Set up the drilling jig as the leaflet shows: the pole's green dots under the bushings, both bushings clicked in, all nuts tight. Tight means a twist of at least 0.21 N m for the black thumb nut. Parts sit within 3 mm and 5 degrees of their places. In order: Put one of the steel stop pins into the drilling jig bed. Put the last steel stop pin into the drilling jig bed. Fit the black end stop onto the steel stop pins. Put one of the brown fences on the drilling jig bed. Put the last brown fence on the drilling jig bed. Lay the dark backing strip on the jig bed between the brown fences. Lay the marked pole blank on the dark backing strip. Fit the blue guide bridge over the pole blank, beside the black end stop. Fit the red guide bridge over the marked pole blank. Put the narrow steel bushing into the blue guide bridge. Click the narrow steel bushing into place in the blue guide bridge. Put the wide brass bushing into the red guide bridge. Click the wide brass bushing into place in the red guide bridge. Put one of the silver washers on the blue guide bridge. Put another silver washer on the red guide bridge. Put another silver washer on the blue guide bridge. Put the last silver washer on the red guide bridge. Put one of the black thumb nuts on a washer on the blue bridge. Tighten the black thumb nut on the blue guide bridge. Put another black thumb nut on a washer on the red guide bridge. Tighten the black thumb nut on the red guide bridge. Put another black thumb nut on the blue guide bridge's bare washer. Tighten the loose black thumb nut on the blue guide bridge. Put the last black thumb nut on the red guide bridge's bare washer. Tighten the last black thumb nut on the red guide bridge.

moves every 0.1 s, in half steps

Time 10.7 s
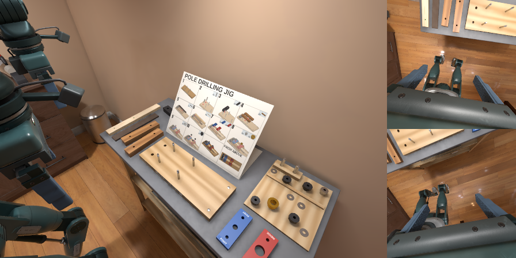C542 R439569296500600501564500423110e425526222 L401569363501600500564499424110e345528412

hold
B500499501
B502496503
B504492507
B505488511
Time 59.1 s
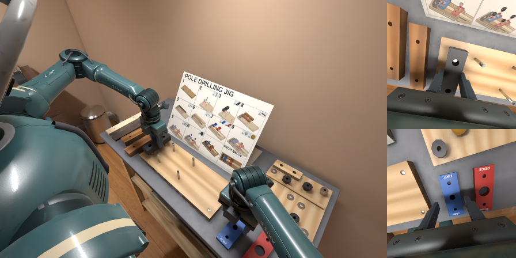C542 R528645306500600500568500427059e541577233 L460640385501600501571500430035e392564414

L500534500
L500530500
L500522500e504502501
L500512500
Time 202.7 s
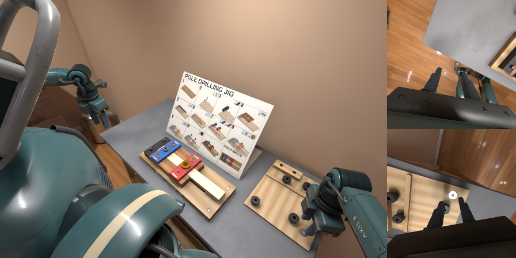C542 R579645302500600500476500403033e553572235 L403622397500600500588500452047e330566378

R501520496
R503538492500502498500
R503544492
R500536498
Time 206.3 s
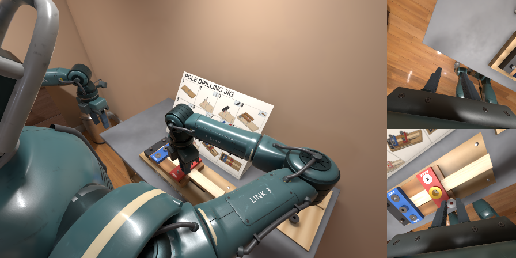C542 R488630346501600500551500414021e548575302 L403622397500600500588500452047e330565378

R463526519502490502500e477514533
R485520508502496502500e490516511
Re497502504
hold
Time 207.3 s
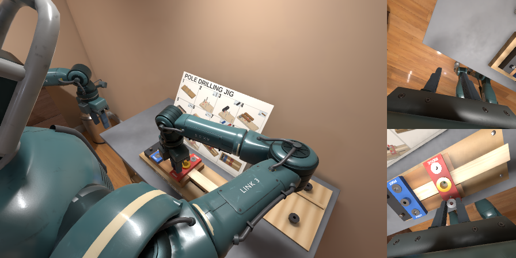C542 R483633348500600501555500416021e545577307 L403622397500600500588500452047e330565378

R502510502500500502500
R504518503502500502500
R504518503502500502500
R502512502
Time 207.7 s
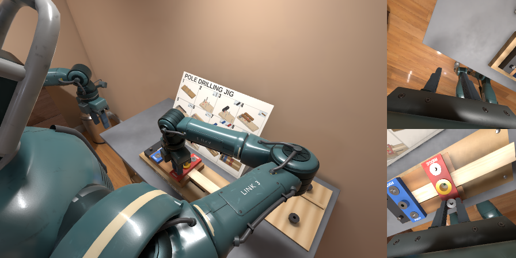C542 R483637349499600501555502416021e545578306 L403622397500600500588500452047e330565378

R500510500
R500510500
R500506500
hold
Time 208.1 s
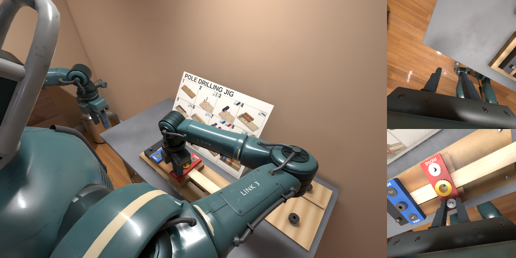C542 R483638349499600501555502416021e545579305 L403622397500600500588500452047e330565378

hold
R500506500
R500510500
hold
hold
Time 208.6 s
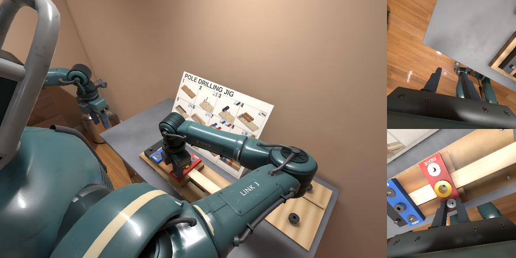C542 R483640349499600501555502416021e545580305 L403622397500600500588500452047e330565378

hold
R500500500500500500512
hold
hold
hold
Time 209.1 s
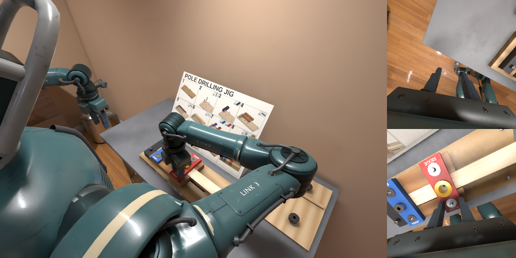C542 R483640349499600501555502416033e545580305 L403622397500600500588500452047e330565378

hold
hold
R504476499
R513456494500500500509
R543466484500496500500
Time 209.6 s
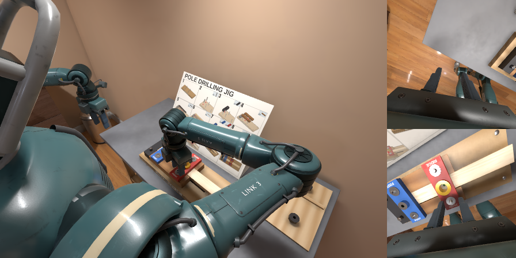C542 R484636349499600501555502416033e546578304 L403622397500600500588500452047e330565378

R575488475500492500500
R592502469498490500500
R594506468498490500500
R592508467500492498500
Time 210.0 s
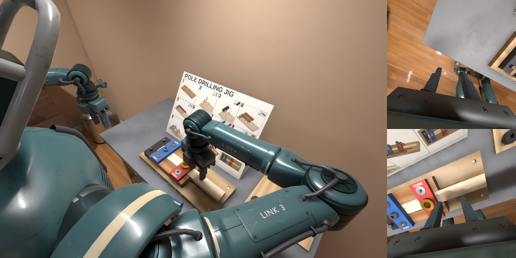C542 R503634342498600501561501420042e555576286 L403622397500600500588500452047e330565378

R590508469500492498500
R592508469498492500500
R594508470498492500500
R592508469500490498500e505488426
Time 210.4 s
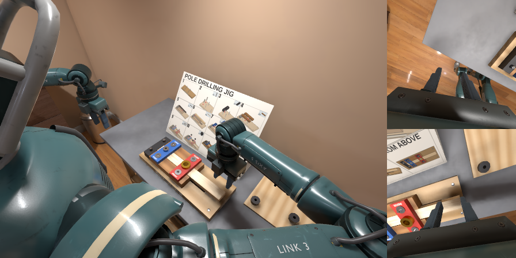C542 R524635335499600500565501424042e558575268 L403622397500600500588500452047e330565378

R592508469500490498500e502484434
R592508469498492498500
R585510472498492500500
R560522481500494500500
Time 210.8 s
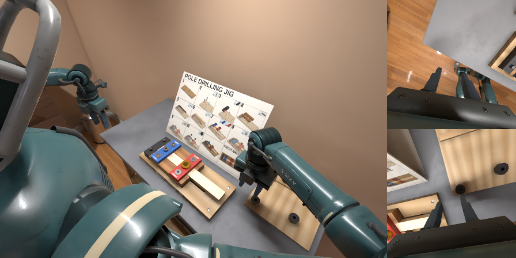C542 R544637327499600500571500429042e558573255 L403622397500600500588500452047e330566378

R530532488
R511522496
R502508500
hold
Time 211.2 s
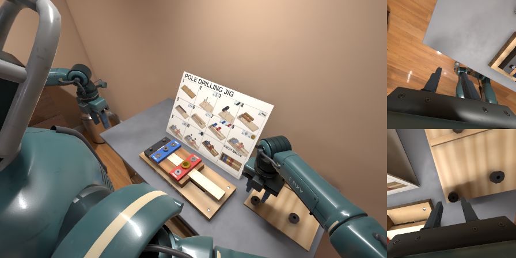C542 R548642326499600500571500430042e558574253 L403622397500600500588500452047e330566378

R500500500
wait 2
R503518496
R505536493
R505540495
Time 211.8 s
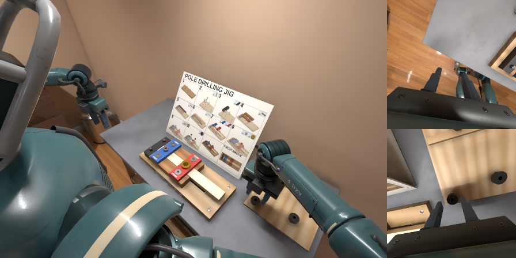C542 R549646325500600500571500430042e557575253 L403622397500600500588500452047e330566378

R502534498
R500520500
hold
hold
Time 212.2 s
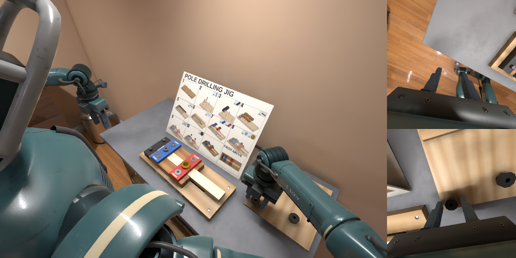C542 R549651325500600500571500430042e557576253 L403622397500600500588500452047e330566378

R500500500500502498460
R500500500500502500460
R500500500500500500460
R500500500
